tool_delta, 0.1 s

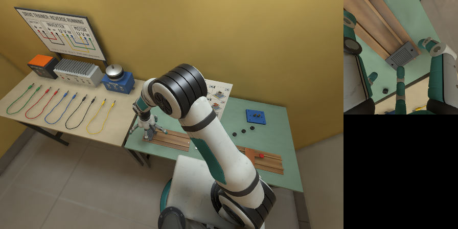R -146 825 386, 0 100 0, -95 1 31, 143, tips 0 -119 127, 68 -22 147, 68 94 131, 2 -4 136, -68 -22 147. Base. Camera 908, 0 86 51, 100 0 0

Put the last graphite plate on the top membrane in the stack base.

R501507516499499493501t500500501i500500500m501501499r500500500l499501501
